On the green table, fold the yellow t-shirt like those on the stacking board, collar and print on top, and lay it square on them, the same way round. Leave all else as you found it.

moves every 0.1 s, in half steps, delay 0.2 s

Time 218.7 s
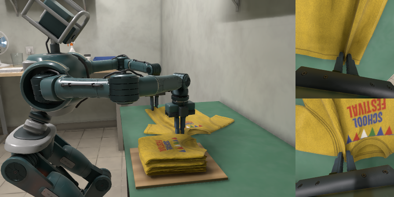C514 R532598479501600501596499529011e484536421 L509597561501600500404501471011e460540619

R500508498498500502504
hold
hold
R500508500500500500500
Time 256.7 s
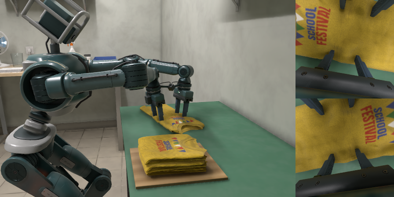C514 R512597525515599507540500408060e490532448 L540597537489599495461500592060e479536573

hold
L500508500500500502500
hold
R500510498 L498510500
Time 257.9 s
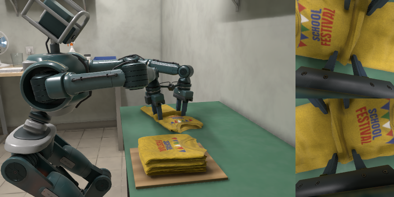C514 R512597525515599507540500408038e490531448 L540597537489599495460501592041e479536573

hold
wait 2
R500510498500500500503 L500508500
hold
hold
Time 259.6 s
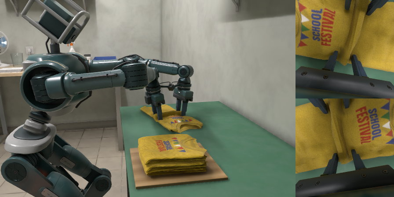C514 R512597525514599507540501408041e490532448 L540597537490599495460500592041e479536573

L500508500
hold
L498510500
R502508498
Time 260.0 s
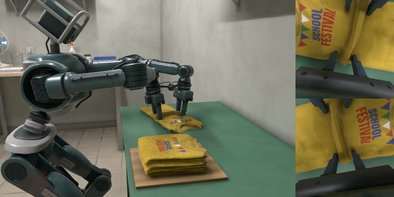C514 R512597525515599506540500408038e490531448 L540597537489599495460500592041e479536573

hold
hold
hold
hold
R500510498
hold
hold
hold
hold
R502508498
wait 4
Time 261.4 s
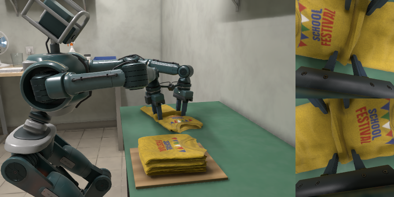C514 R512597525515599507540500408038e490532448 L540597537490599495460501592041e479536573

R500510498
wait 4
R502508498
hold
hold
R500510500500500500503
R500508498500500500490 L500510500502500502490
R500508498498500500490
hold
R502510500 L498510502500500500497
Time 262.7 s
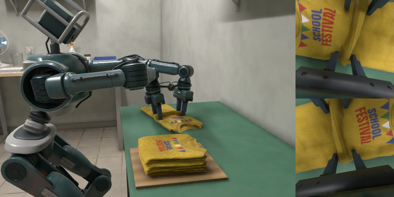C514 R512597525515599507540500408032e490531448 L540597537489599495460500592031e479536572

hold
hold
R502508498500500500490 L500510500500500502492
hold
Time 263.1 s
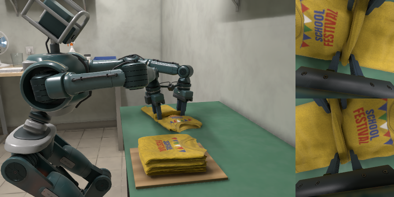C514 R512597525515599506540500408029e490531448 L540597537490599495460500592028e479536573

hold
hold
R500510500498500502490 L500512500502500502490
hold
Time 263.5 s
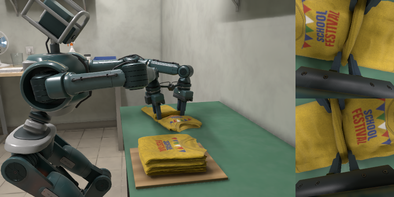C514 R512597525515599507540500408015e490531448 L540597537490599495460500592016e479536573

R500508498500500500500 L498510500
hold
R502510498500500500495 L500510500500500500494
R502510500498500502495 L500510502500500500494
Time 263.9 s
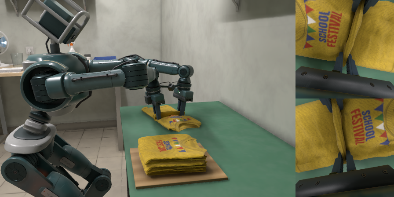C514 R512597525515599507540500408010e490531448 L540597537489599496460500592012e479536572

hold
R500508498500500500500
hold
R500510500
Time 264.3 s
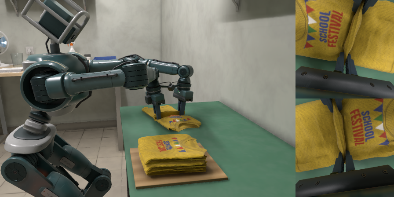C514 R512597525515599507540500408007e490532448 L540597537490599495460500592007e479536573

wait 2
R500504498498500502500 L500502502500500502500
R500496498 L500496504500500504500
R500490498 L500488502
R500482498 L500482500
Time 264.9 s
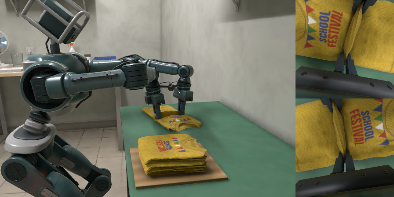C514 R512596525514599506540500408007e490531448 L540596537489599495460500592007e479536572

R500478500 L500480500
R500478500 L500478500
R500478500 L500476500
R500474500 L500474500
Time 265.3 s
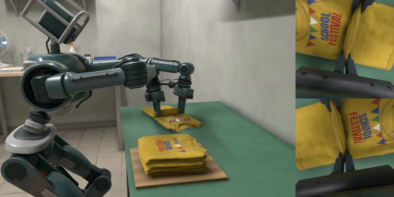C514 R512592525514599506540500408007e490529448 L540593537488599495460499592007e479534572

R498470500 L498472498
R496468498 L496468498
R496468496 L496466498
R494466498 L494466498
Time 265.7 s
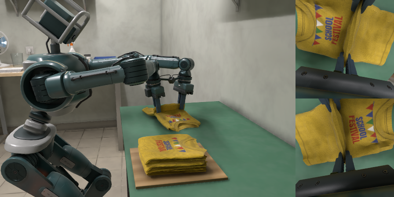C514 R512586525514599506540500408007e489526447 L540586537488599495460499592007e479531572

R494464498 L494464498
R494464496 L494464498
R494464496 L494464496
R494464498 L494464496
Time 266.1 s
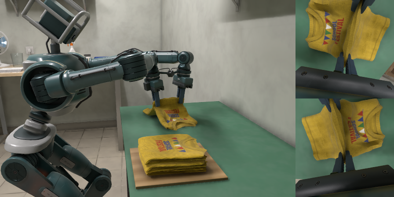C514 R511579524514599506540500408007e488522446 L539578536488599495460500592007e478527573

R492464496498498500500 L490464496e494474500
R490462496 L490462496
R486460495 L488458496
R486458493500498500500 L484458497500498500500
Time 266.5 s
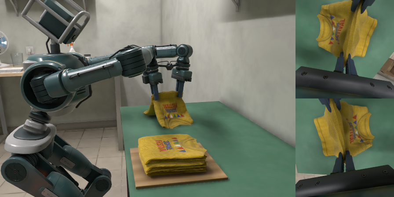C514 R509570523514599506541499409007e487518446 L537570536488599495460500592007e477522573

R486458493500496500500 L482460497500496500500
R484458493498496500500 L484460497498496500500
R486462493498496500500 L484460497498496500500
R488464492498494500500 L486462497498496500500
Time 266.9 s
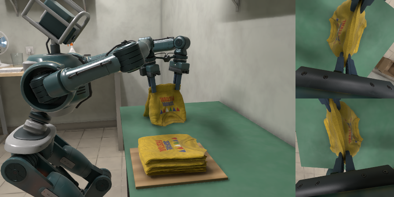C514 R506561522514599506542499409007e485514445 L533561535488599495458500591007e475518575

R492466490498494500500 L490466496500494500500
R496470492498494500500 L494470498500494500500
R502474492498492498500 L498474498498492498500
R506478492498492498500 L500478500496492498500
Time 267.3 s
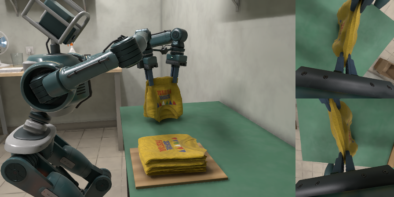C514 R503553520514599505546498411007e484511444 L531553534489599494455501589007e474514576

R504486494 L500486500
R500496498500498500500 L500496500500498500500
R500500500
hold
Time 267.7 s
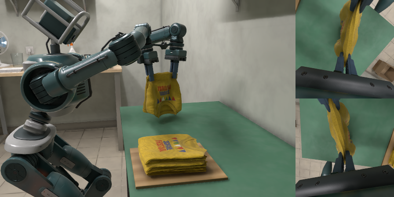C514 R504549519515599505549497413007e483509443 L531549534490599491451503587007e474513576

R502498500500498500500 L500500500500498500500e498492500
R506492496498492498500 L502492502498492498500
R512482490496486496500 L506482502496486496500
R518478487494480496500 L508478504494480496500
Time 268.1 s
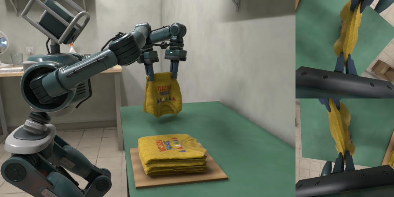C514 R504549518514599505551497414007e483509443 L531549534490599492449502586007e473512576

R521480485492478496500 L508478504492478496500
R526482487492476494500 L508480506492476494500
R528482487494474494500 L508482506494474492500
R529482485494474492500 L510484506494474492500
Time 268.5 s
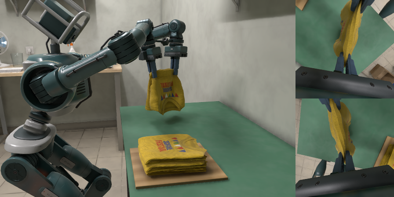C514 R509544515518598502565490424007e482508443 L532543535496599485435509576007e472510579

R533484485492474492500 L512484506494474492500
R536484487492472492500 L510484506494472492500
R534486489494470490500 L510486506492472492500e489486522
R536486489496472490500 L512488506494472490500
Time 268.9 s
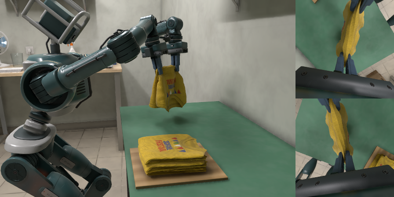C514 R515540512522598501577484438007e482507443 L535540536504598481424516563007e470508584

R536488491496474490500 L512488504496472490500
R536490491496474492500 L512488504496474492500
R534490493496476492500 L512490502496476492500
R534490495496478492500 L512492502496478492500
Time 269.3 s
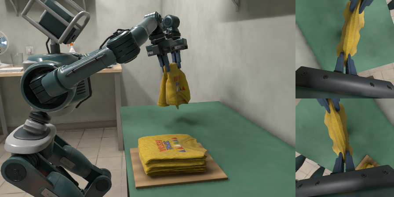C514 R523538510528596503586476456007e482508441 L537537537515596478414524544007e468506588

R534492495498478492500 L514492501498480492500
R536494495498478492500 L516492501498480492500
R538492495498480490500 L516492501498480492500
R540492496498480490500 L518492501498480492500
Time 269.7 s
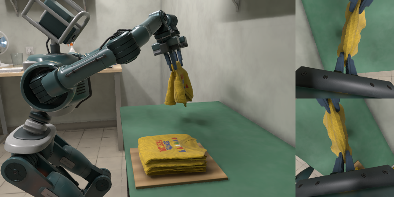C514 R531536508533594505591470472007e482508441 L540535537524595479409530529007e467505589

R540492498500478492500 L518494501498480492500
R540492496500480492500 L520494499500480490500
R542492498500480492500 L520494499500480490500
R544494500500480492500 L522492499500480492500e497488484
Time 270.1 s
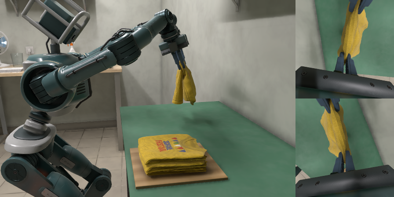C514 R540534507538592510592464487007e483510441 L544534538533593482408536514007e467504589

R544494500500480490500 L524494501500480492500
R544494498500480490500 L526494499500480492500
R546494500500480492500 L526494499500480492500
R548496502500480492500 L528496499500480492500
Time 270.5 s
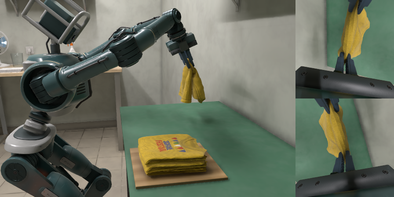C514 R549532507542590516591458501007e484511443 L549532538541590488409542500007e467502585

R548496502502482492500 L530496499502480492500
R548496502502482492500 L530498499502482492500
R550498504502480492500 L530498497502482490500
R550498504502480492500 L532500499502482490500
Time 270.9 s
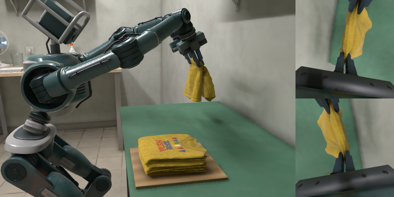C514 R560532507544587522587453513007e485513449 L555531537548588495413547487007e468502579

R548498504502484492500 L530500499502482492500
R530500503502490494500 L518500499
hold
hold
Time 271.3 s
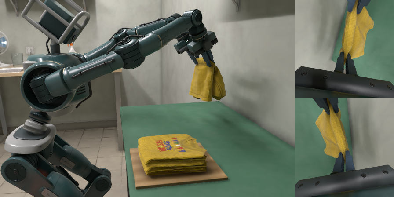C514 R570531508545585529582448524007e486514457 L562531537553585503418552476007e470504572

L500498500
hold
hold
hold
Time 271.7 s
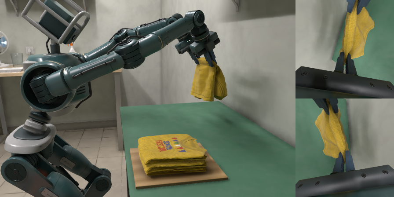C514 R571531508545584530582448524007e486514457 L562531537553585503418552476007e470504572

hold
hold
hold
hold
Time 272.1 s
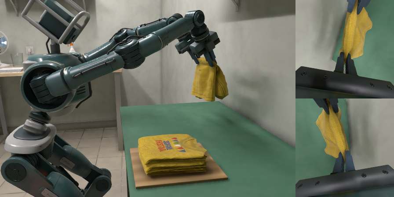C514 R571531508545584530582448524007e486514457 L562531537553585503418552476007e470504572

hold
hold
hold
hold
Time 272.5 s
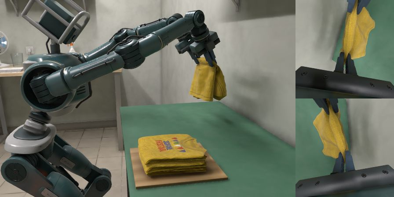C514 R571531508545584530582448524007e486514457 L562531537553585503418552476007e470504572

hold
hold
hold
hold
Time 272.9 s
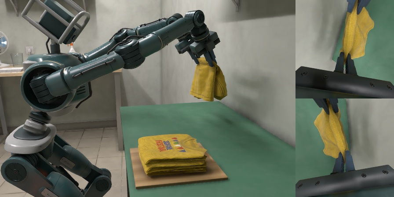C514 R571531508545584530582448524007e486514457 L562531537553585503418552476007e470504572

B499498500
B498495499
B497491497
B496486496
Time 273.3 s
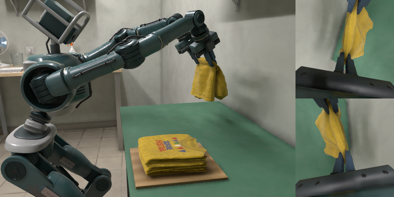C514 R571531508545584530582448524007e486514456 L562531537553585503418552476007e469504571

B495482495
B494478494
B493475493
B492472492
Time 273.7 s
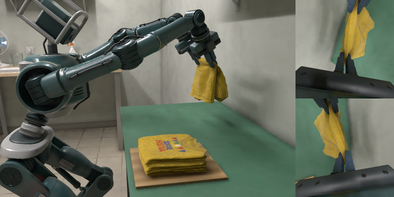C514 R569531498546584529582448523007e483514447 L561531528553585502418552477007e469504562

B491470491
B491467491
B491465491
B490464490
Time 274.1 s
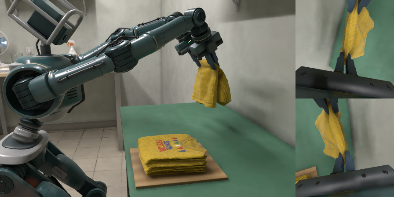C514 R566531481546584528583448521007e479514430 L559531510553585501417552480007e468504546

B489464489
B489463489
B490463490
B490464490
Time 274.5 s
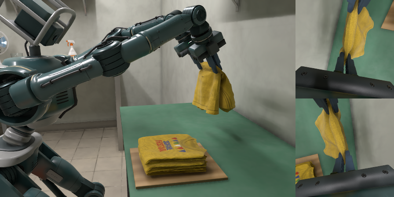C514 R562531459547584526583448518007e473514411 L556531489553585499417552482007e466504527

B490466490
B491467491
B491469492
B492472492
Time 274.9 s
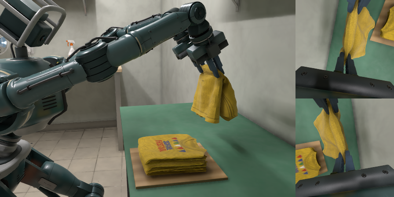C514 R558531438548584525584448516007e467514393 L552531467553585497416552485007e464504509

B493475493
B494478494
B495482495
B496486496
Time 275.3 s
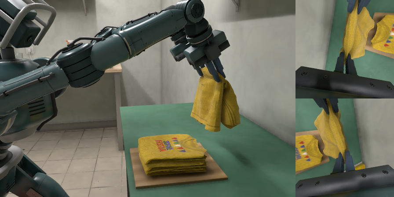C514 R554531421548584524584448514007e463514380 L549531451553585496416552487007e461504496

B497490497
B498494498
hold
hold
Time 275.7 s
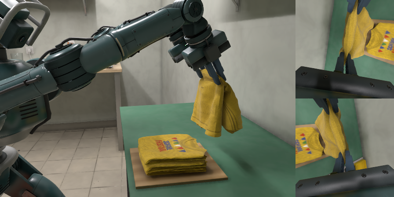C514 R552531414549584523584448513007e461514374 L547531444553585496416552488007e460504490

hold
hold
hold
hold
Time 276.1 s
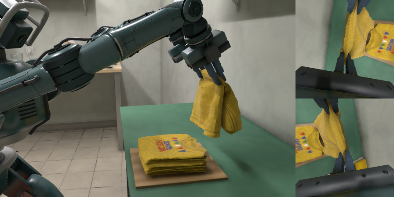C514 R552531414549584523584448513007e461514374 L547531444553585496416552488007e460504491

hold
hold
hold
hold
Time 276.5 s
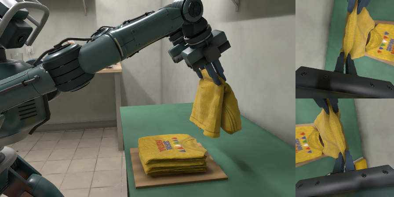C514 R552531413549584523584448513007e461514374 L547531443553585496416552488007e460504491

hold
hold
hold
hold
